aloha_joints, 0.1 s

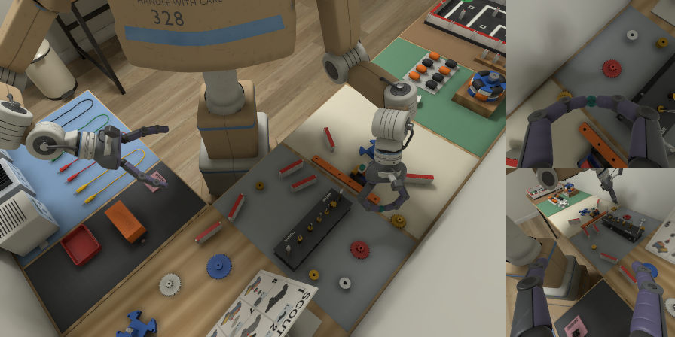R joints 38 45 -42 106 -72 16 135, 303 -117 240, -15 82 -55, 98 8 -16, 126, tips 0 -74 146, 0 74 147. L joints -1 10 30 101 -59 -64 126, 394 416 83, 51 3 -86, 4 -100 -1, 10, tips 0 15 129, 0 -12 130. Torso joints 635. Base. Camera 728 151 865, -52 -7 -85, 0 100 -8
[-0.021, 0.178, 0.531, 1.768, -1.027, -1.124, 2.194, 0.08, 0.000, 0.015, 0.129, 0.000, -0.012, 0.130, 0.671, 0.782, -0.731, 1.849, -1.265, 0.275, 2.364, 1.00, 0.000, -0.074, 0.146, 0.000, 0.074, 0.147, 0.635, 0.000, 0.000, 0.000]

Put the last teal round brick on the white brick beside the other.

[-0.095, 0.294, 0.613, 1.787, -1.390, -0.914, 2.296, 0.00, 0.000, 0.007, 0.125, 0.000, 0.000, 0.124, 0.670, 0.782, -0.730, 1.849, -1.265, 0.274, 2.365, 1.00, 0.000, -0.074, 0.146, 0.000, 0.074, 0.147, 0.635, 0.000, 0.000, 0.000]
